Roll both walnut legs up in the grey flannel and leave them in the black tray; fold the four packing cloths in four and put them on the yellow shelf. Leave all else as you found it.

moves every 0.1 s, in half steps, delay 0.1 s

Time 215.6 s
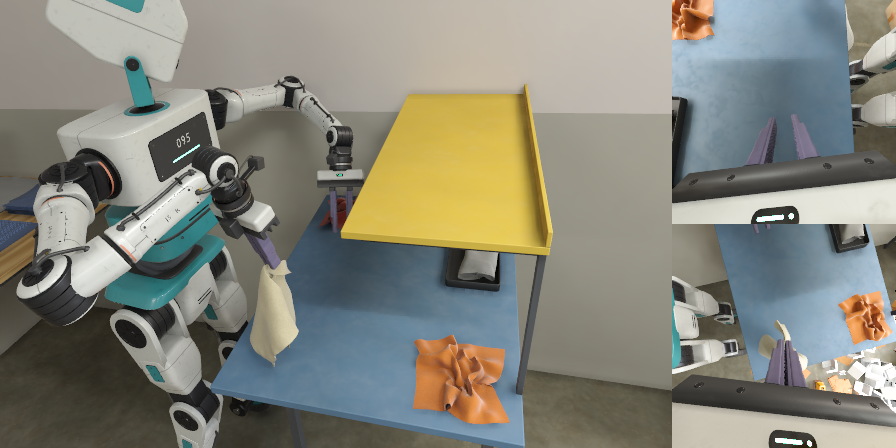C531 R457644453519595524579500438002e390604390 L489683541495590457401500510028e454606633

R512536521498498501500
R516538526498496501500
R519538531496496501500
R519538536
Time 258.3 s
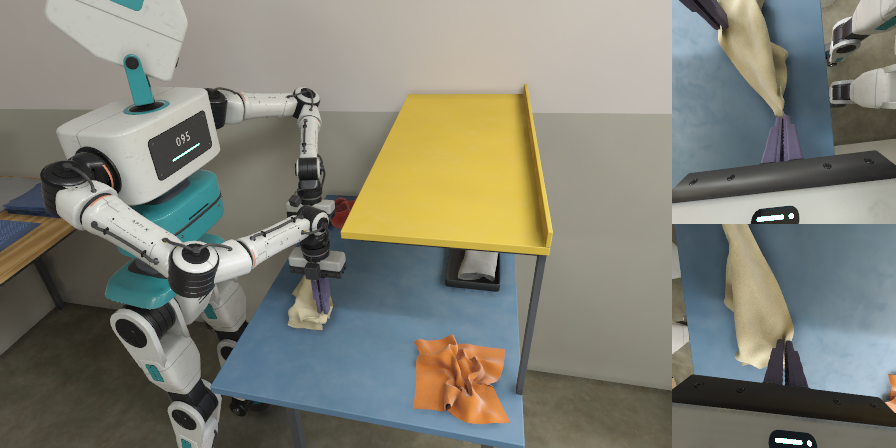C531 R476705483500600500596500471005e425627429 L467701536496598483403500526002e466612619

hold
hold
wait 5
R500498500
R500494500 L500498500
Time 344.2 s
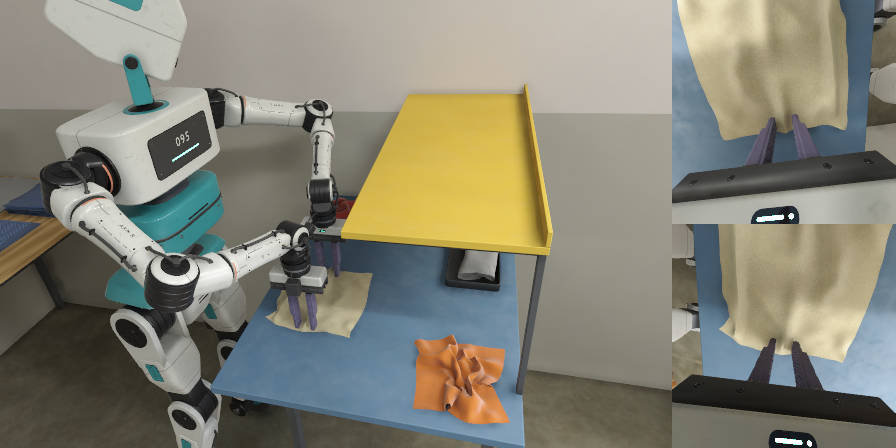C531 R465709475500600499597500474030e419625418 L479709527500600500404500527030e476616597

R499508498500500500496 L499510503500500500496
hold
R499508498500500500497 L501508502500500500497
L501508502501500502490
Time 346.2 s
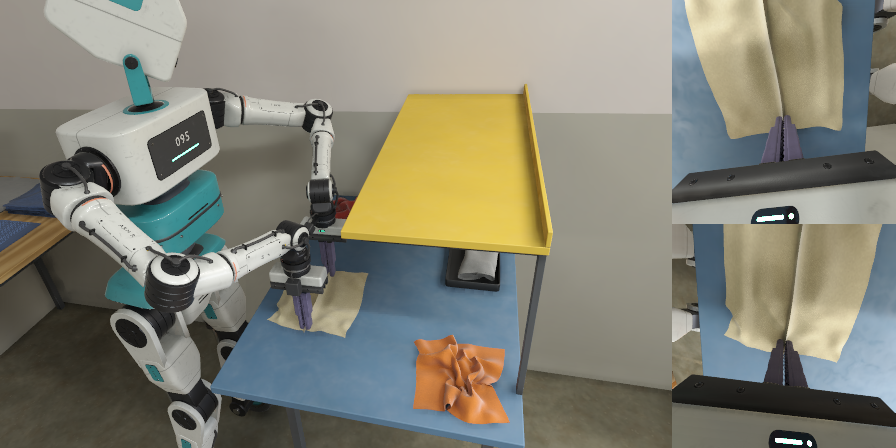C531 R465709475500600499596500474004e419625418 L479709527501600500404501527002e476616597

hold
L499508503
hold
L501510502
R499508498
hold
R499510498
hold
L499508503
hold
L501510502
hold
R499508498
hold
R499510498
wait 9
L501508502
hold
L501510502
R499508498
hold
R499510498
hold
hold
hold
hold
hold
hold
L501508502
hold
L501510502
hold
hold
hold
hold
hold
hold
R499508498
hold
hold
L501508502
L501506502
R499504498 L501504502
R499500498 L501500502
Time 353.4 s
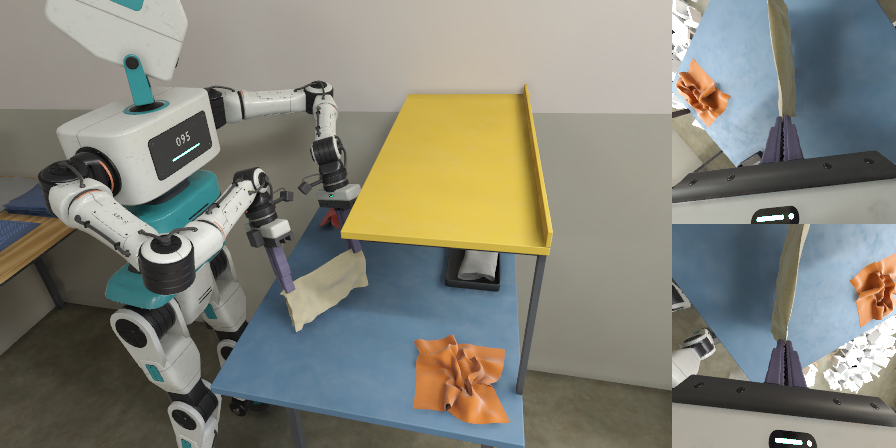C531 R458676471520595477565469430002e421613415 L499676507520595477435531570002e479602596

R499510492488524491500e521474524 L522510460488524489500
R498512494490522491500e522476526 L515512471488522491500
R497516499491514493500e517486524 L508516487489514493500
R496520501492506496500e514494523 L501522497492506494500
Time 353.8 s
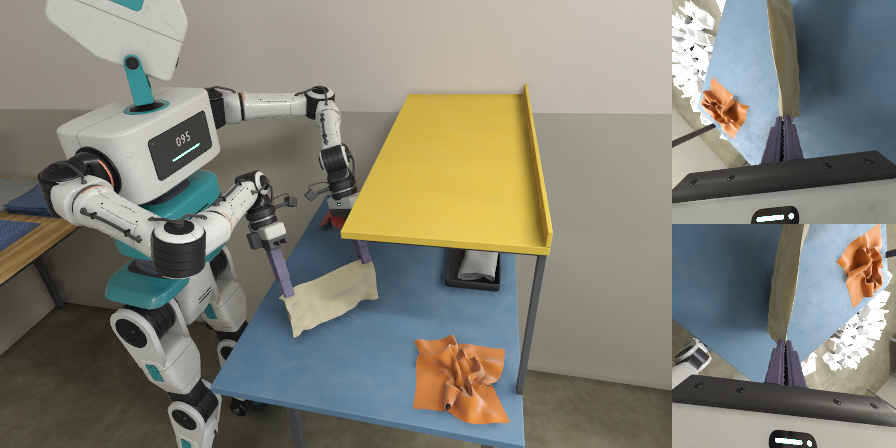C531 R458679468522590464547457422002e426608420 L505679496522591464453542578002e479605594

R497526503492502496500e513494525 L496528506492502494500
R496530508492500496500e514502527 L494530508492500494500
R494532513494498496500e512512528 L492532513492500496500
R490534518494500496500e510522528 L490532518493500498500
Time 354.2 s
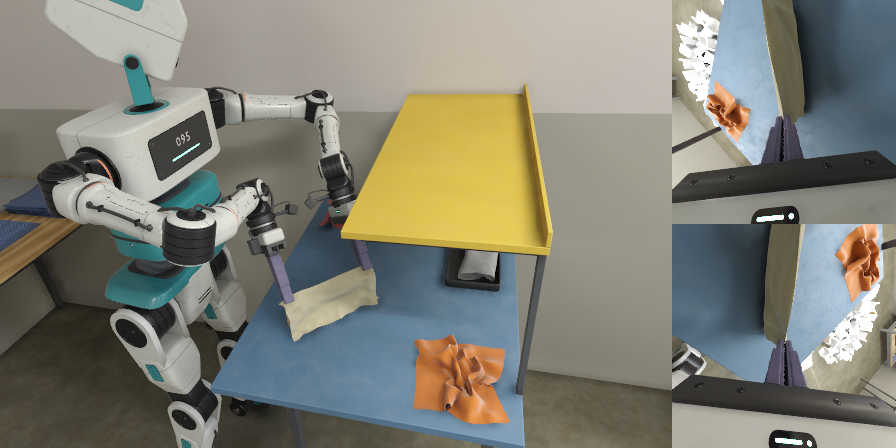C531 R457685469524587458543451424002e429607426 L504685497524587458457549576002e477609598

R486532526495500498500 L485532524495500498500
R481532532495500498500 L483534529495500498500
R480532534497500497500e514516546 L481534532495500498500
R480532534497500497500e516506552 L480532534495500498500
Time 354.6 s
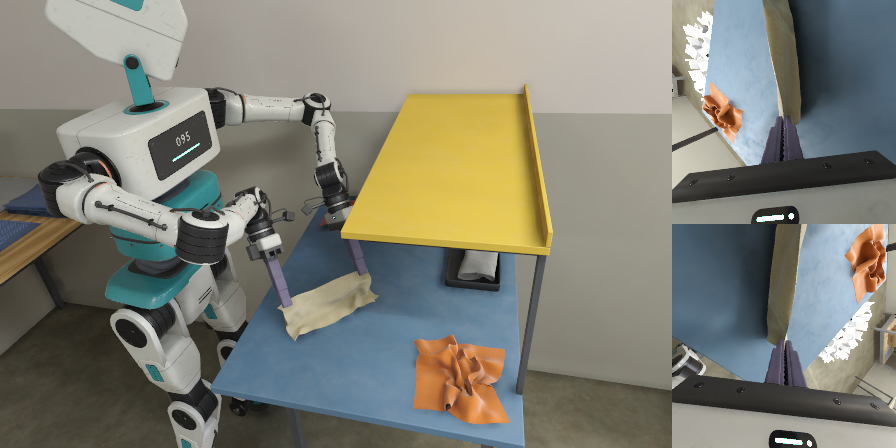C531 R455692474526585454542447426002e432613434 L502692502526585454458553574002e474613604

R481530532495500498500e511510551 L480530534495500498500
R481530532495500498500 L482530534494500496500
R481530532494500496500 L481530532494500496500
R481530532 L481530532495500498500
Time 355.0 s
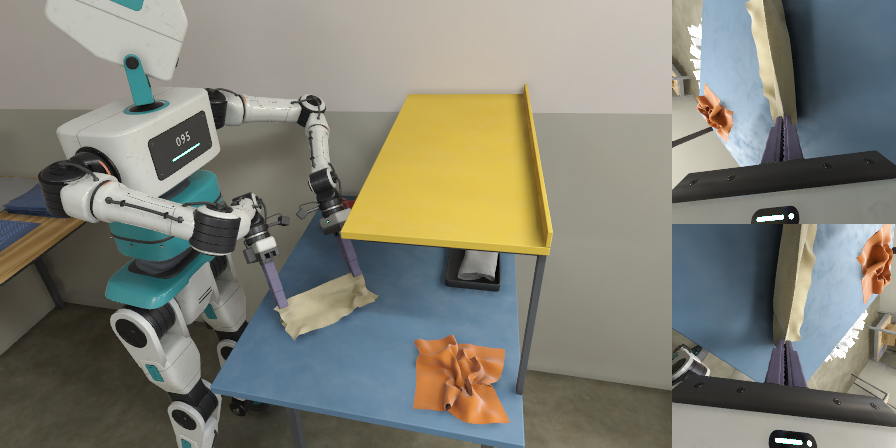C531 R450699482528583451541444428002e434616445 L497699509528582451459557572002e469616612

R481526532497498497500 L483526531495500498500
R485522529495500498500 L485522529495500498500
R486518526495500498500 L486518526497500497500
R487514524 L486514522
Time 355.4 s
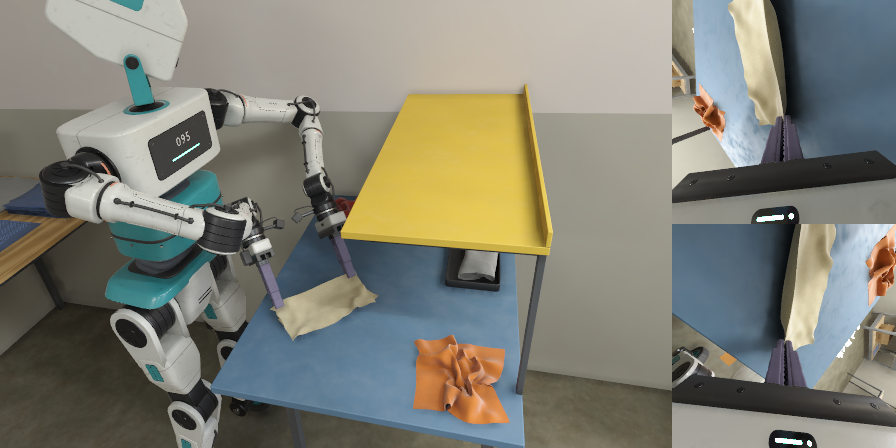C531 R447704488530580448539440431002e434622454 L494704516530580448460560569002e464619619

R488510519 L490510518
R490506514 L492506513498500501500
R495504510 L495504510
R498502505 L496502508
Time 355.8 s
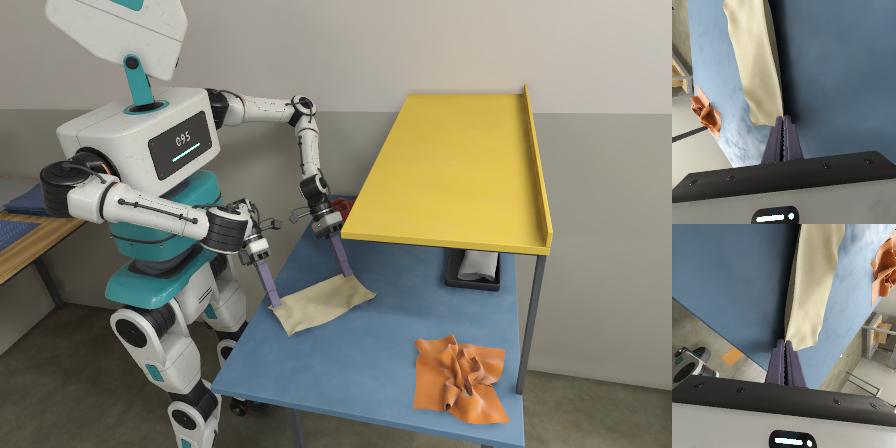C531 R444707493531579447539439431002e433625459 L491707520530579447461561569002e461619622

hold
hold
hold
R500500500500500500520 L502500499500500500520
hold
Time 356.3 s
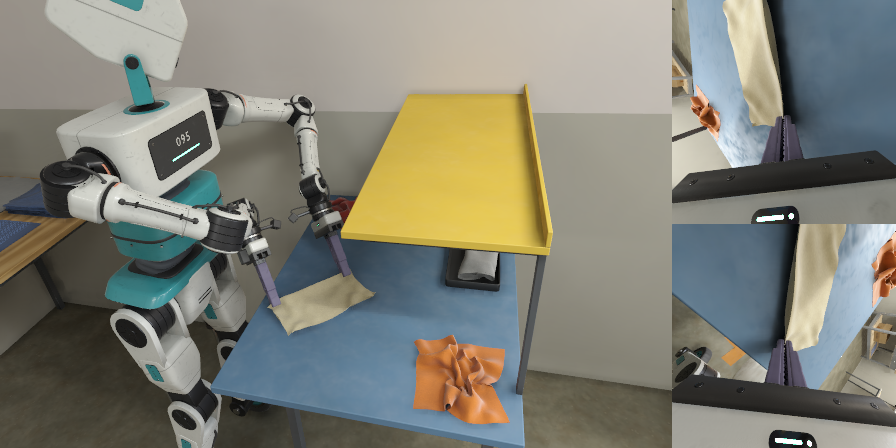C531 R444707493531579447539439431002e433625460 L491707521530579447460561568002e460619623

hold
hold
hold
L496508506
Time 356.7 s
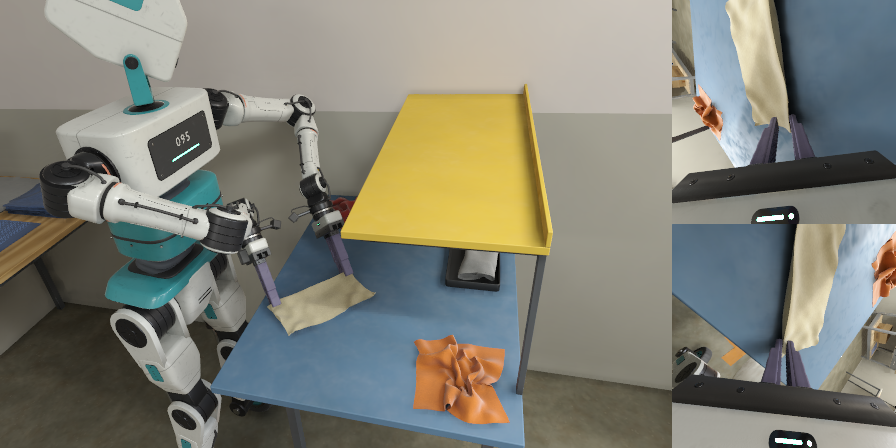C531 R444706493531579447539438432017e433625460 L491706520530579446461562568022e461619623

hold
R496508508503500501500
L496508506503500501500
R496508508503500501500
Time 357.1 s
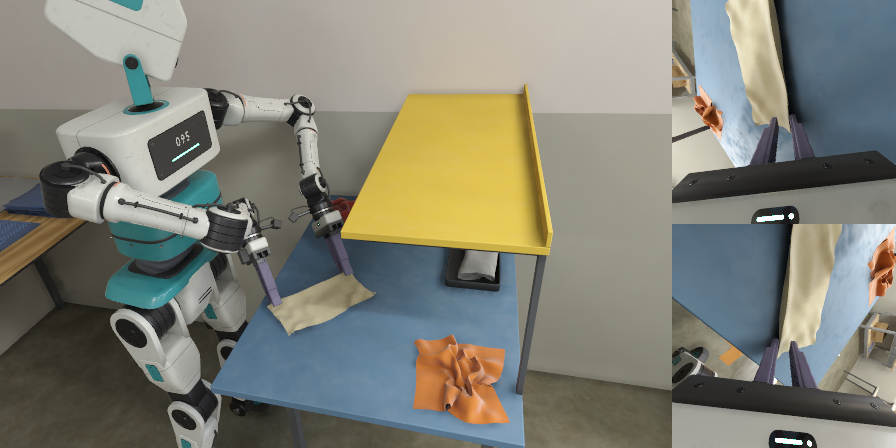C531 R444706492531578446539438432021e433625460 L491706520531578446461562568021e460619623

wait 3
R495508510
hold
R495506510 L496506506
hold
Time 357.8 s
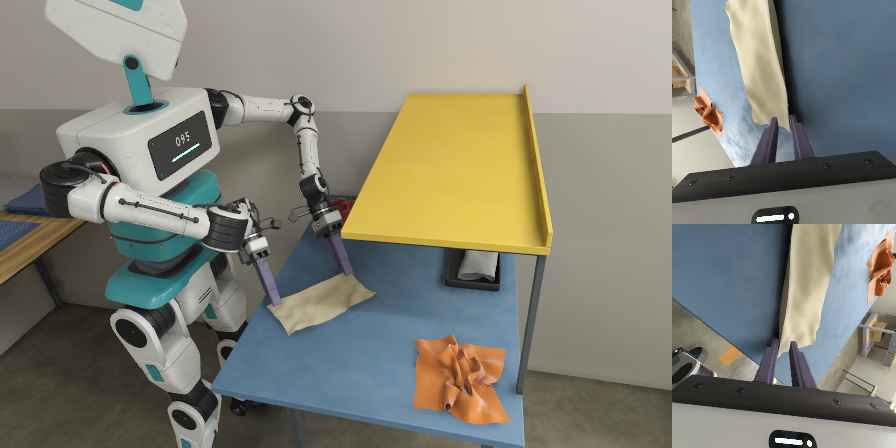C531 R444706492531578445538437432021e433625461 L491706520531578446461562568022e460619623

L497506503
R495504510
L497504503
R496504508503500501500
L497502503
R498502507
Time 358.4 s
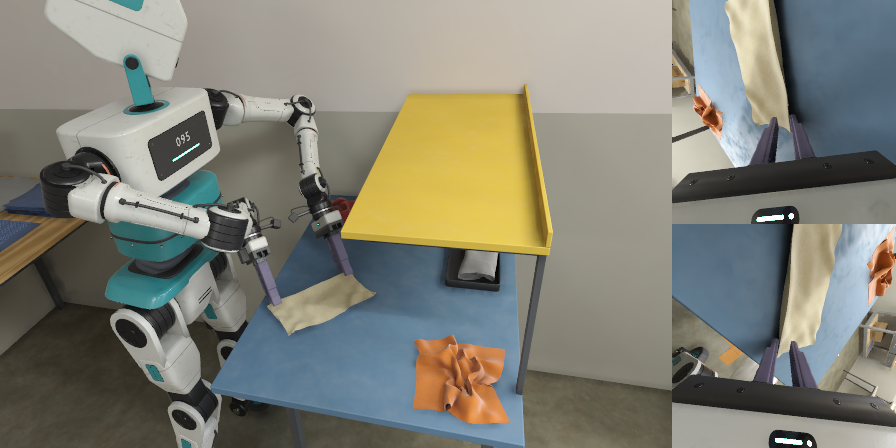C531 R444706493531578445538437432022e433625461 L491706520531579446461562568022e461619623

R498500507 L499500503500500500500
R498500505
R499498503
R498496501503500501500 L500496500503500501500
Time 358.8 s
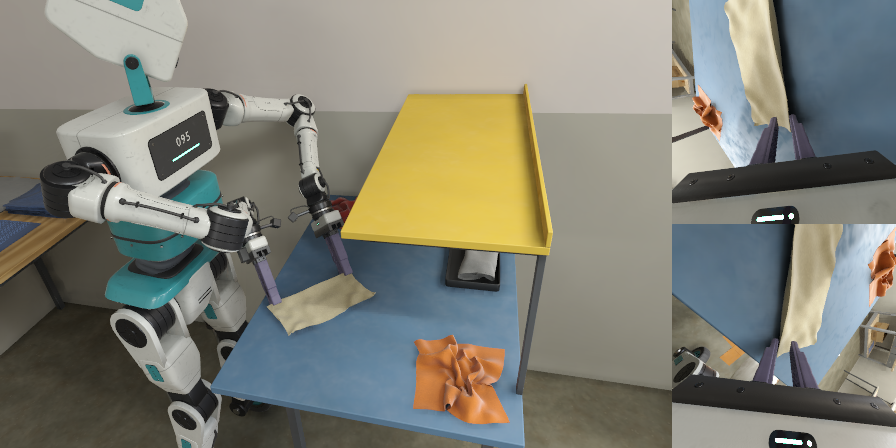C531 R444706494531578446539438432022e433625461 L491706520530579446461562569022e460619623

R498492501506500504500 L501492502508500504500
R499484503511500507500 L498482501511500507500
R499470503516502509500 L497470503515500507500
R499464504518498510518e506470458 L497464503518498510518
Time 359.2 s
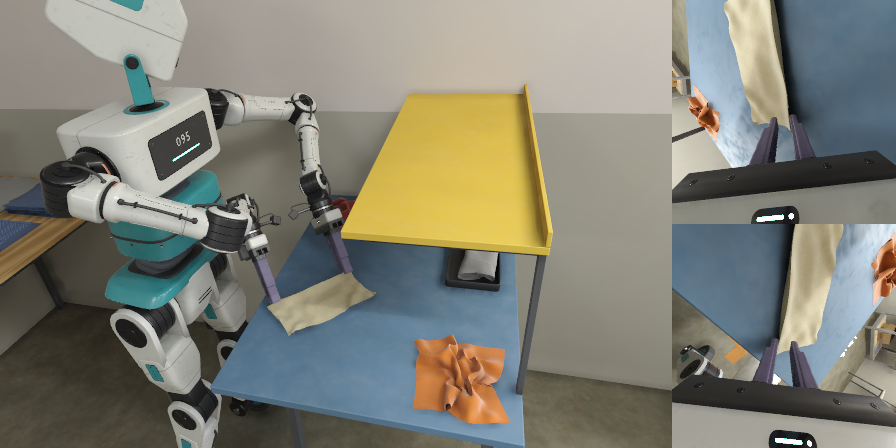C531 R443704494528582450541442429022e433624458 L491704521528582450459557571022e462617622

R499468504517494511500 L497466503517494513500
R504474499516488509500 L497472503513488512500
R512478492516480509500 L494478502511482513500
R520480485514476510500 L492480501510478516500
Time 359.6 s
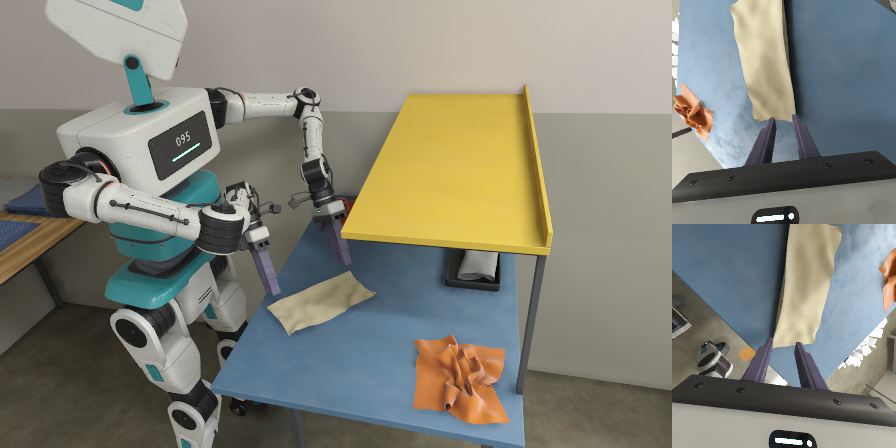C531 R443697495524589462548455424040e434618447 L490697522523589462452545575040e466612618

R527482480514474510500 L489480500510478516500
R532482476514474510500 L489482500509476514500
R536484470513474508500 L487484498509476514500e518490473
R536486470515474507500 L484486497510476516500
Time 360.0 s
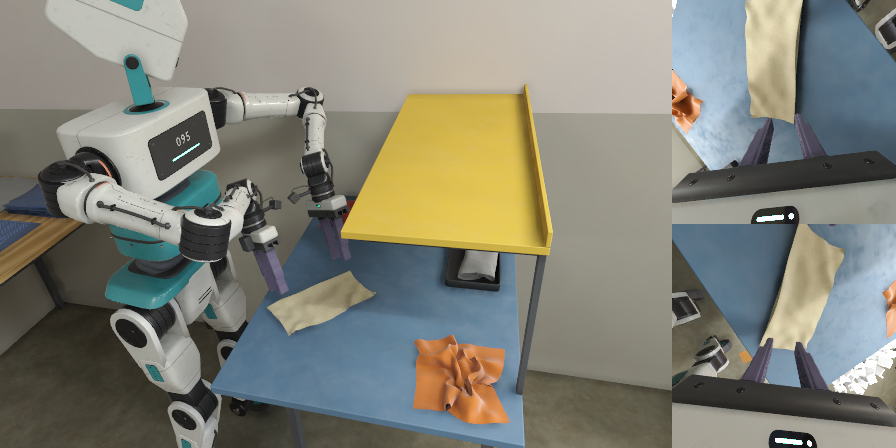C531 R449692490523595477565468431040e432611433 L488692522519594472435533568040e470611614

R537488472516474509500 L484488497510478516500
R536490477516474509500 L486492496510478516500
R535494484514474510500 L484494497509476514500
R530498488512472509500 L483498495507474513500
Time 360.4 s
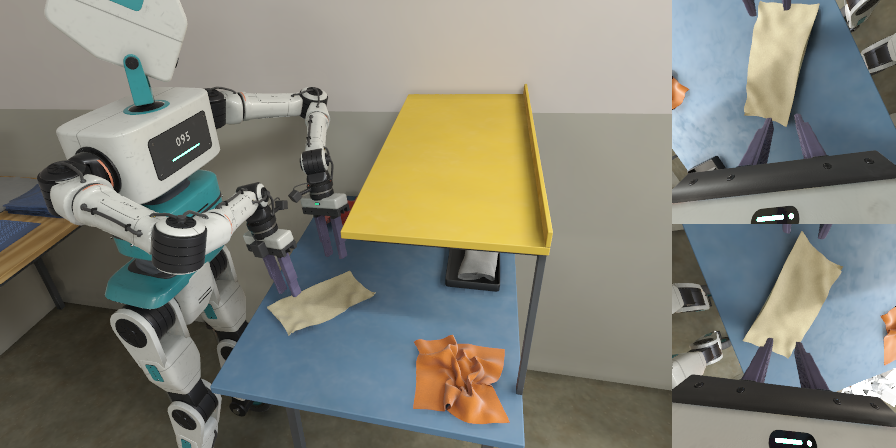C531 R456690485520598491578478441040e425607419 L485690521513597480422522559040e473609608

R527498493508472506500 L487500494501472510500
R526498495505470502500 L487500492498472507500
R524500496505470502500 L487500492497470503500
R524502496504470505500e499492498 L486500490497470503500
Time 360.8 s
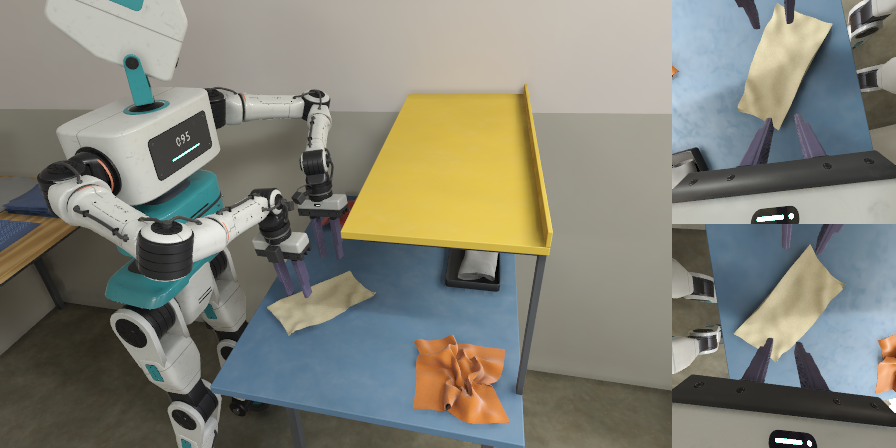C531 R463689483515599503591488460040e422606414 L481689520507599485409513540040e475610604

R524502496504468505500 L486500490496470506500
R522500497503468503500 L488502489496470506500
R521500499503470503500 L485502488497470503500
R521500499503470503500 L485500486497470503500
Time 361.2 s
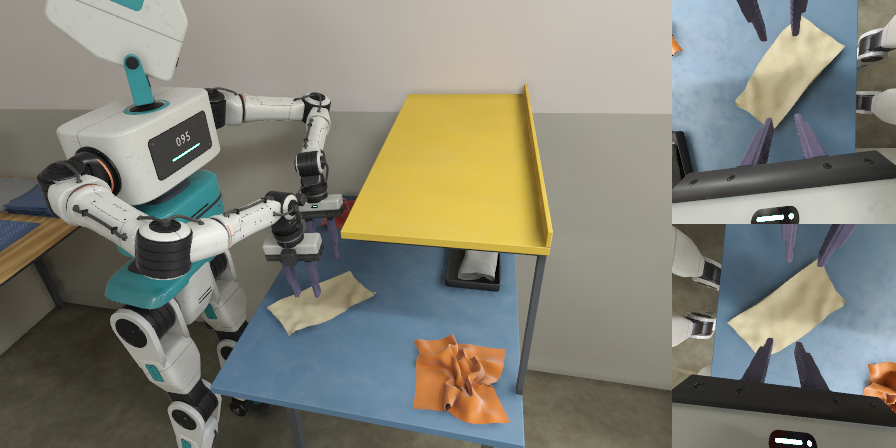C531 R468689482510599509598492482040e422605414 L478689518508598484402510517040e475612603

R521502499503468503500 L485500486495470504500
R521502499503468503500 L485502486495470504500e502504489
R520502502504470505500 L485504486498470505500
R518502504504470505500 L484502484498470505500
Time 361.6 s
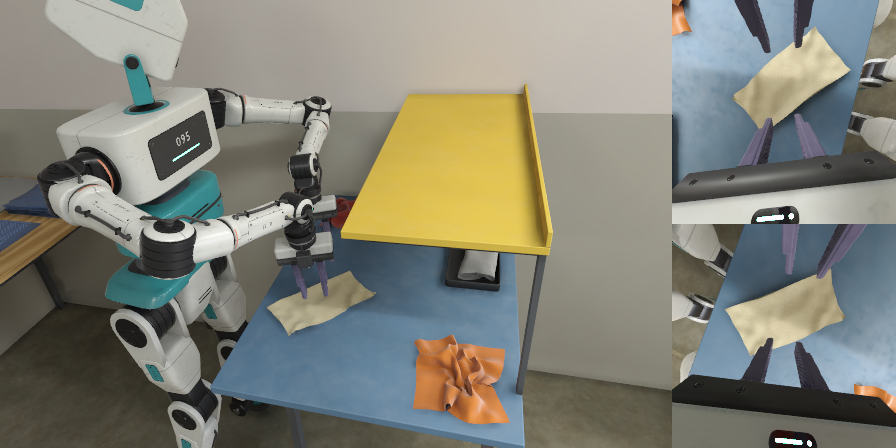C531 R473689482504599513600495505040e423606416 L475689515509598483400508494040e475614601

R519504506503470503500 L484504484495470504500
R517504507503470503500 L484504484495472504500
R517504507503470503500 L482502485498470505500
R518504509503470503500 L484502484498470505500
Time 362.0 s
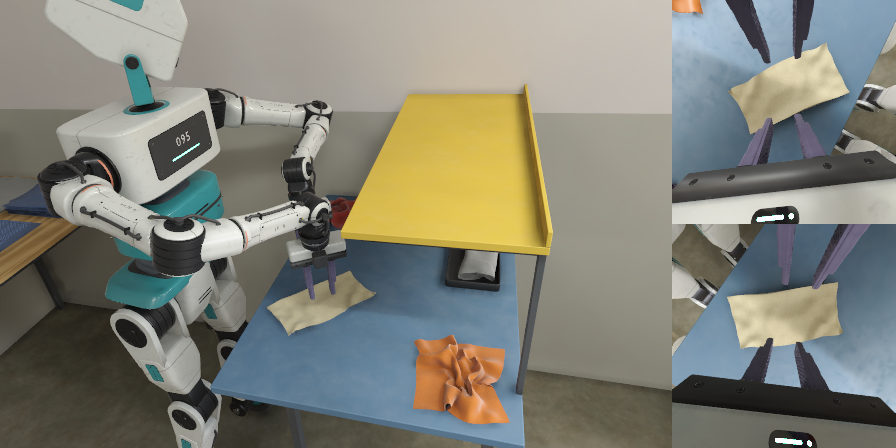C531 R477690483497599516596498528040e426608420 L471690512509598483404504472040e476617597

R514504510503472503500 L484504484497474503500
R510504509503478503500 L485506488497478503500
R506502506503484501500 L490504491496484501500
R506502504502490499500e506494511 L495502493498490501500
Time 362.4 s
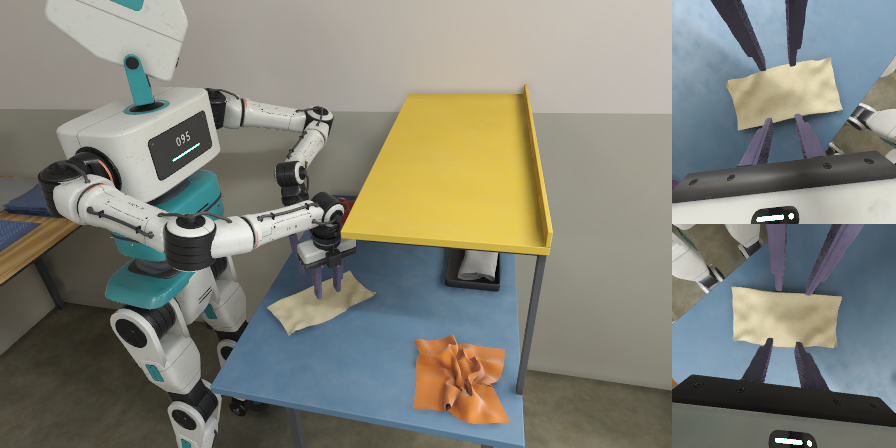C531 R480691485491598518588500547040e429610426 L468691508510598483412501453040e476620594

R503500503 L497500497
hold
hold
R500508500498500501504 L500508500500500500504
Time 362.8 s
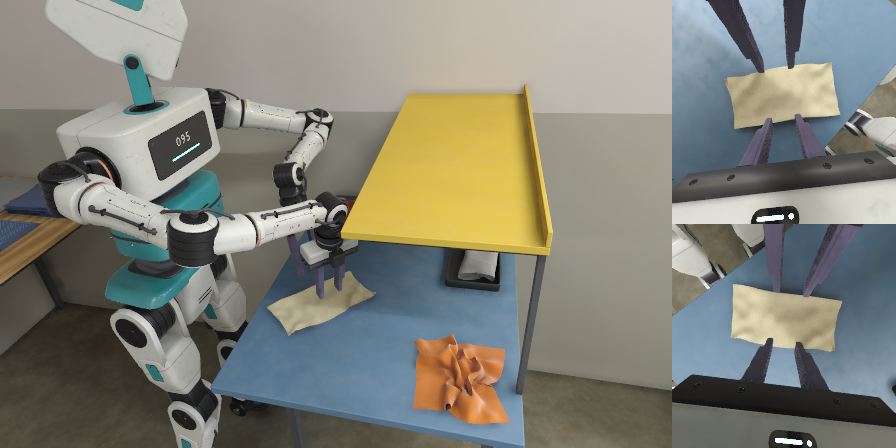C531 R480691485490598518586499551040e430609427 L467691508510598482414500449040e476621593

R499516503497498499500 L502516499
R498526507 L501526497503498501500
R496532508497498499500 L501532496503498503500
R496538508496496499500 L501536496503498503500
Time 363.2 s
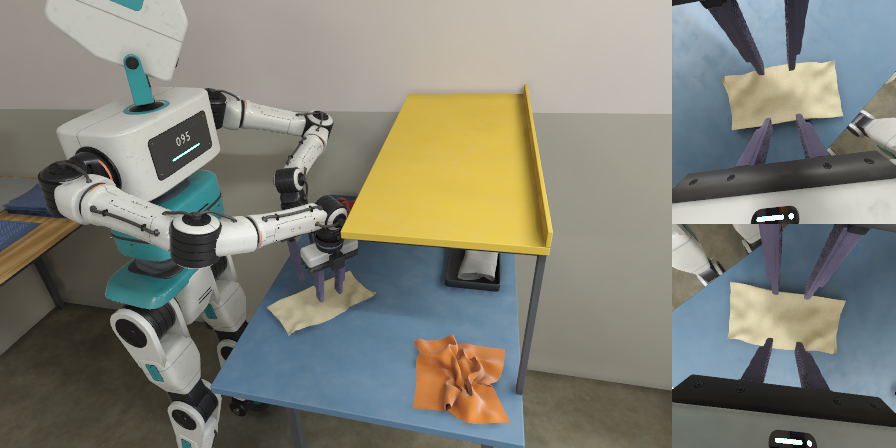C531 R480695486490598517586500552045e430611429 L467695507510598484414500448044e475622592

R497540510495496498500 L501538497503496501500
R497536510 L501536497503496501500
R496532508497498499500 L501532497503498501500e499508490
R498524505497496499500 L501524497
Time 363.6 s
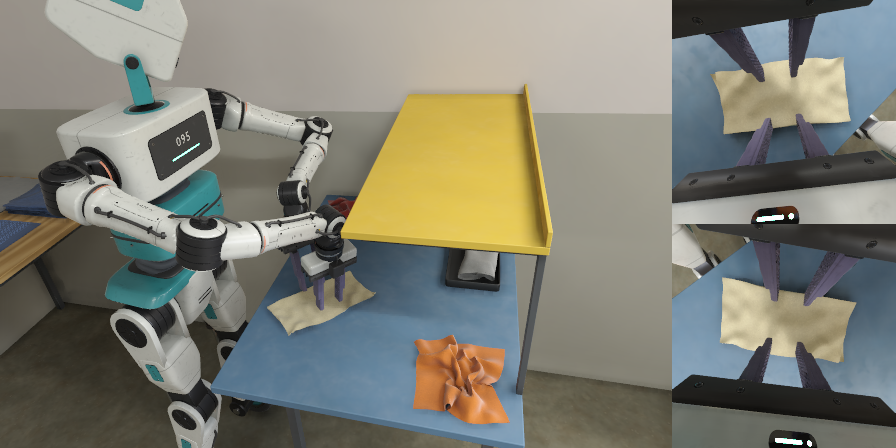C531 R479702488491599514585500553044e430615432 L468702507509599486416500446044e475626590

R499516504 L501516497
R499508503 L500508500500498500500
hold
L502500499500500500500
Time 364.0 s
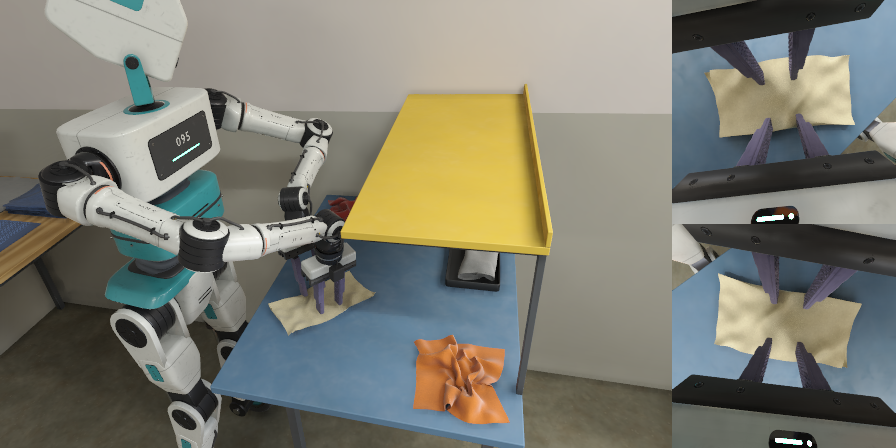C531 R479706489491599513584500555044e431617434 L468706506508599487416500445044e474627588

hold
hold
R500500500
R500508500 L500506500
R500516500 L497514499
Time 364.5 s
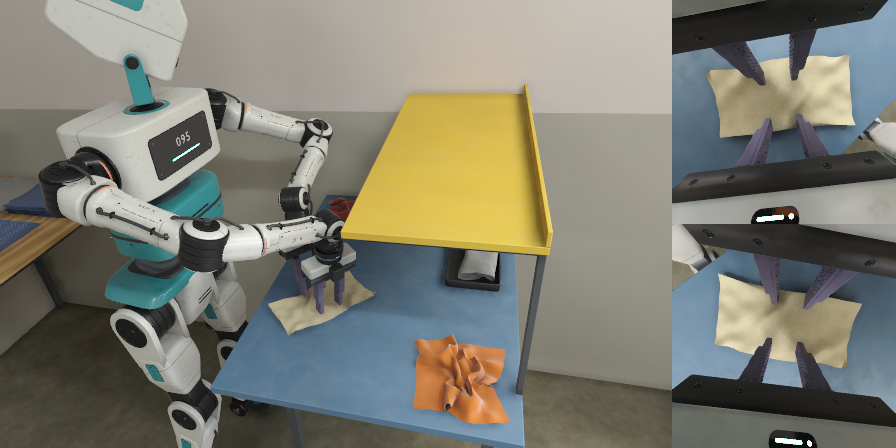C531 R479706489491599513584500555044e431617434 L468706506508599487416500446044e474627588

R500518500 L497516499
R500516500 L498514501
R500516500 L501514502
R500514500 L501516502
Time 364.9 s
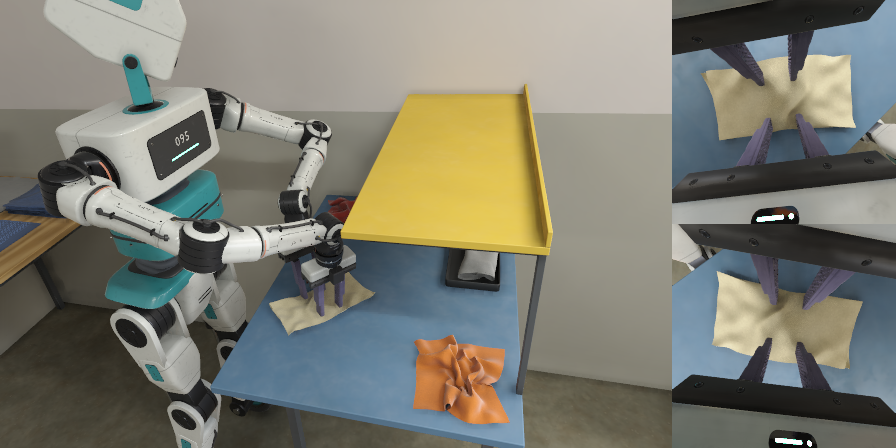C531 R479708489492599513584500555044e430618434 L468708506509599486416500446044e474628588

R500512500
R500510500 L501512502
hold
R500508500500500500495 L501510502501500502495
hold
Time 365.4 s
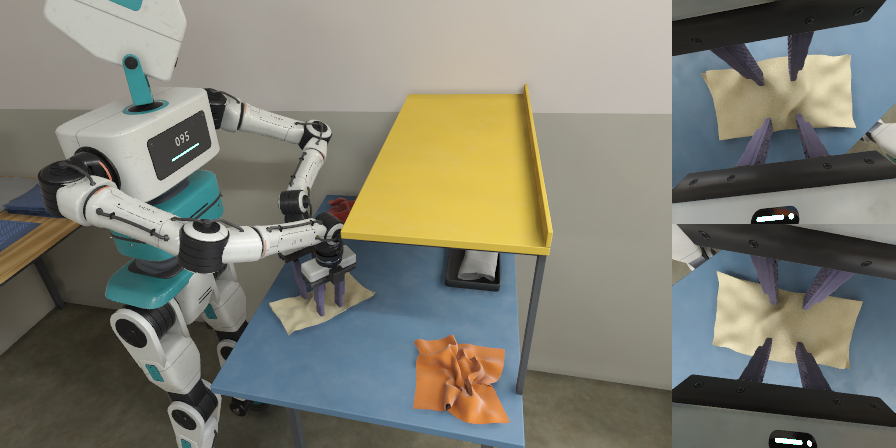C531 R479708489492599513584500555044e430618435 L468708506509599487416500446044e474628588

hold
L499508503
R500510500
hold
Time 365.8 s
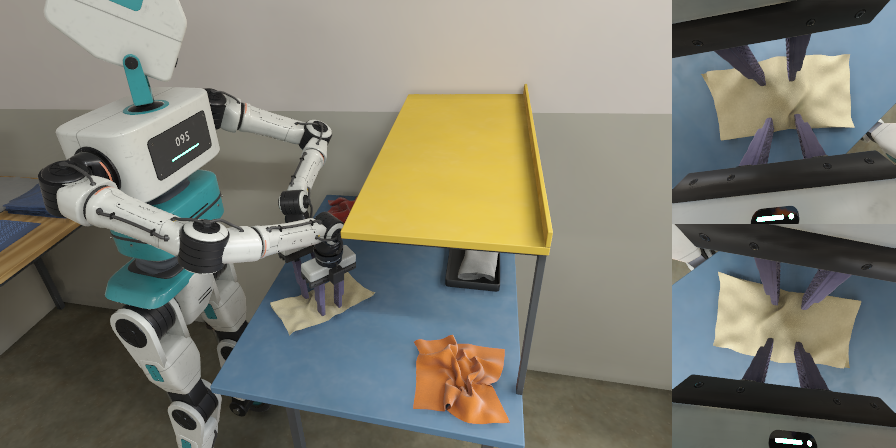C531 R479708489492599512584500555040e430618434 L468708506509599487416500446040e474628588

R500508500501500502495 L499510503500500500495
hold
R497510499501500502495 L499510503501500502495
hold
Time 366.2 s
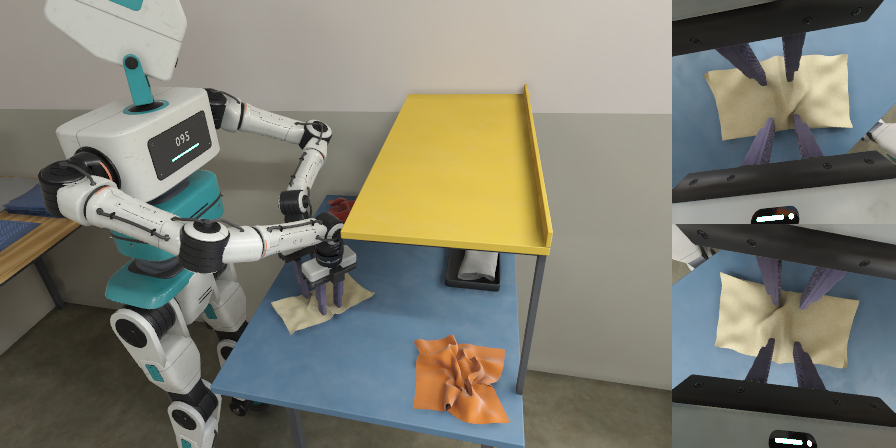C531 R479708489492599513584500555035e430618435 L468708506509599487416500446035e474628588

R497510499500500500495 L499510503501500502495
hold
R497510499501500502495 L498510501500500500495
hold
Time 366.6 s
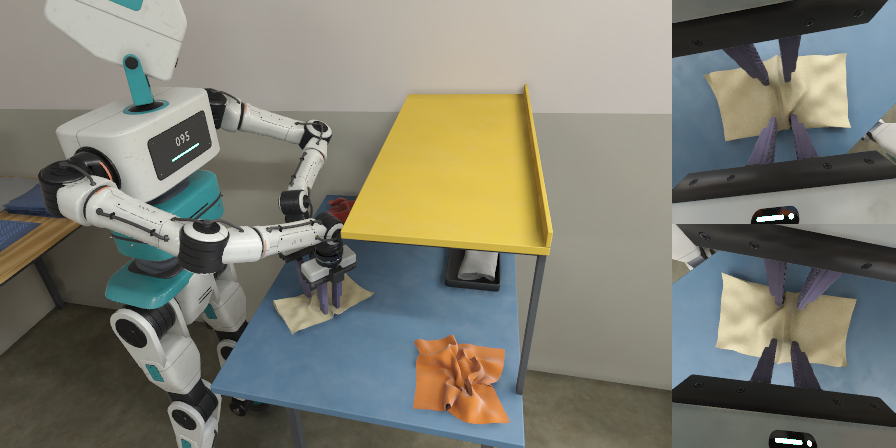C531 R479708489492599513584499555026e430618434 L468708506509599487416500446026e474628588

R497510499501500502495 L497510503501500502494
hold
R497510499498500501495 L499510503501498502494
hold
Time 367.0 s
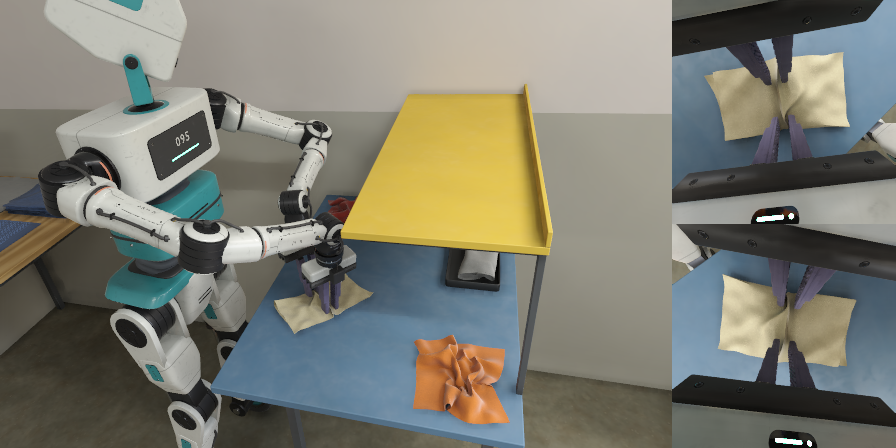C531 R479708489492599513584500555017e430618434 L468708506509599487416501446017e474628588

R497510499501500502494 L499510503501500502493
R497510499501500502494 L499510503501500502493
L501510504500500500495
L501510504500500500495
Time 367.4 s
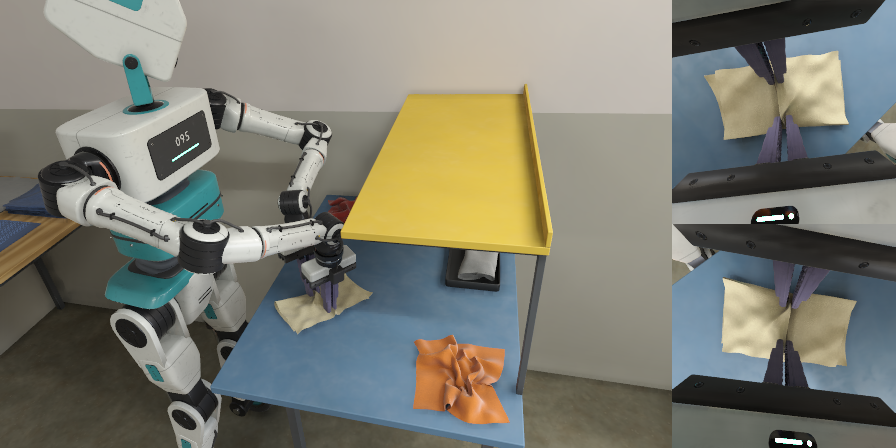C531 R479708489492599513584500555005e430618434 L468708506509599487416500446009e474628587

hold
hold
R499510498
hold
hold
L501510504
hold
hold
hold
hold
R499508498
hold
R499510498
hold
hold
hold
hold
hold
hold
hold
hold
hold
hold
hold
R499508498
hold
R499510498
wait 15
R499508498
hold
R499510498
hold
hold
hold
hold
hold
hold
R499508498
R499504498 L501506504
R499502498 L501502504
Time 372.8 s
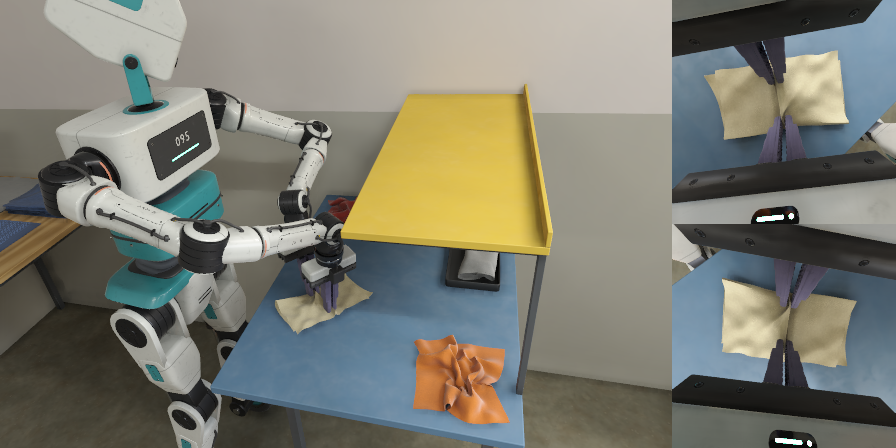C531 R479708489492599513584500555005e430618435 L468708506509599487416500446007e474628588

R499496498500500500495 L503498501
R499486498 L501490502
R500472500500502500500 L501474502
R500460500 L501460504501502502500
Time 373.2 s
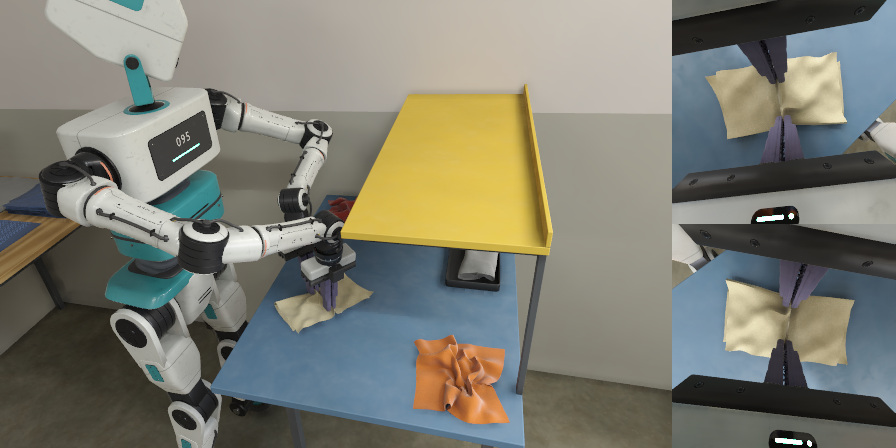C531 R479707489492599513584500555003e430617434 L468707506509599487416500446003e474628588

R499448498501504502500 L501448504
R499440496501504502500 L501440502500502500500
R498436494501508497500 L503438501501508497500
R497438492501514496500e494462470 L503440501503514497500
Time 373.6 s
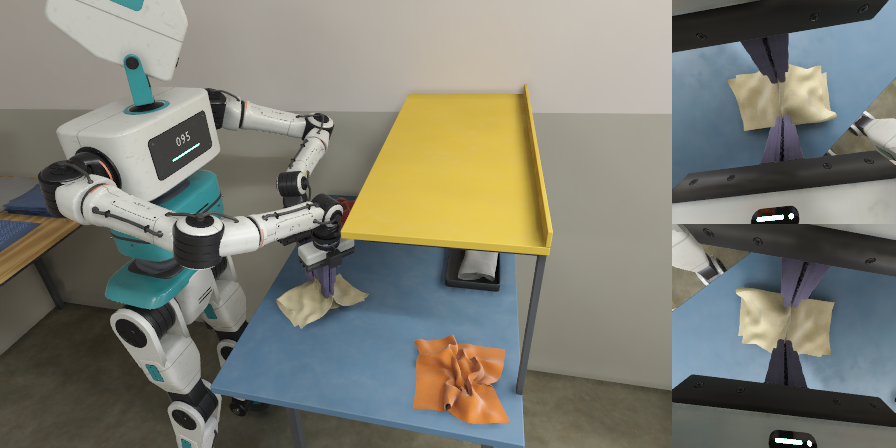C531 R479694489492599514585500552002e430612430 L468694506508599486415500448002e476623589

R495440487502518495500e487460462 L504438494504518494500
R493438481504522492500 L505438490506522492500
R491438474503526490500 L507438483505524490500
R489438468503526490500 L506438481505526490500e514458472
